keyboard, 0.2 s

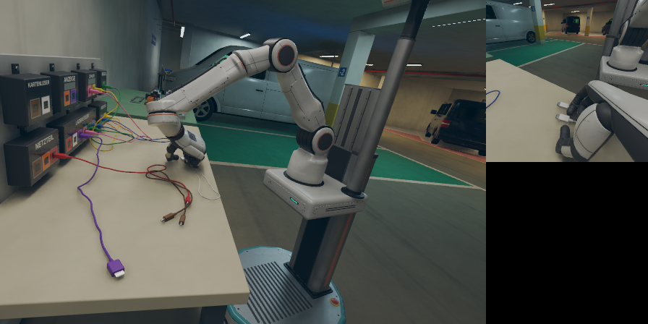R -178 355 958, -28 84 46, 86 1 51, 14, tips 24 41 154, 24 92 157, 9 62 105, -14 57 94, -31 56 85. Base. Camera 1210, 6 31 95, 98 -18 0

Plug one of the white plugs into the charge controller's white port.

> a6 s4 x1
